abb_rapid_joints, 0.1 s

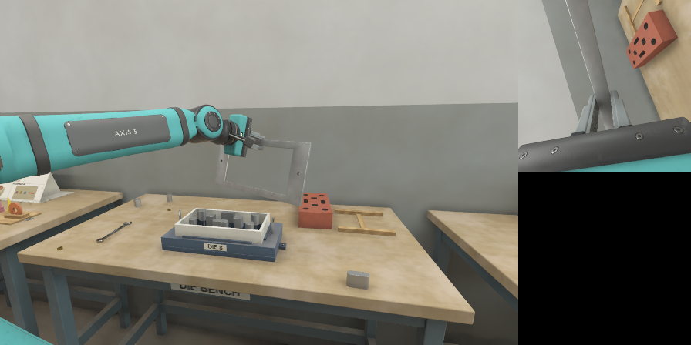R joints 22 -34 120 -10 20 -80, 492 -185 330, 87 -41 -27, -25 12 -96, 20. Camera -264 -402 408, 94 27 -21, 28 -96 -1
MoveAbsJ [21.7,-33.5,119.7,-9.8,19.9,-79.5], vmax, fine, tool0;
g_MoveTo 19.9;

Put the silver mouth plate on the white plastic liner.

MoveAbsJ [23.3,-36.1,121.2,8.1,21.0,-98.2], vmax, fine, tool0;
g_MoveTo 0.0;
